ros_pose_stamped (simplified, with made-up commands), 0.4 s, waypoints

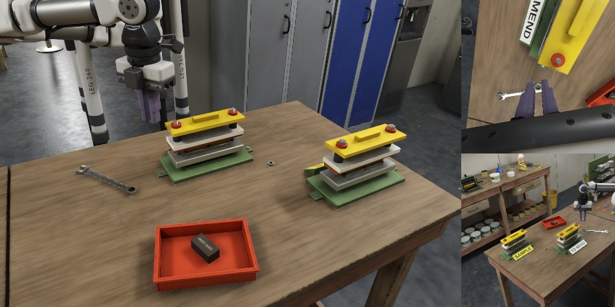R 604 -90 1007, 0 -1 -100, 83 57 0, 13. Base. Camera 1266 -254 1343, -74 40 -55, 47 88 1
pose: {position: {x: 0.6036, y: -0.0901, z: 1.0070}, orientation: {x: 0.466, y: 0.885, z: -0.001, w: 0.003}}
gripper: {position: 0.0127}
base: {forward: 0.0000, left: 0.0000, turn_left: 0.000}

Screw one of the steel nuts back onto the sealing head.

pose: {position: {x: 0.6167, y: -0.0442, z: 1.0229}, orientation: {x: 0.137, y: 0.991, z: -0.001, w: 0.004}}
gripper: {position: 0.0084}
